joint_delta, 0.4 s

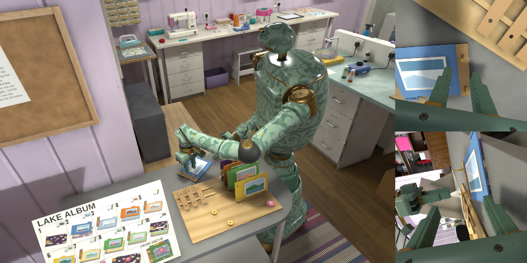R joints 0 2 -50 106 -42 -34 -40, 408 90 57, 86 47 -18, -12 -15 -98, 64. L joints 78 33 -79 80 111 -107 21, 543 199 75, -3 -2 -100, 85 53 -4, 28. Torso joints 342. Base. Camera 566 1094 936, -7 -81 -59, -99 13 -7

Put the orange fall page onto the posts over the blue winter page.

R500500500500500499500500 L517554523575584419313500 B500500500
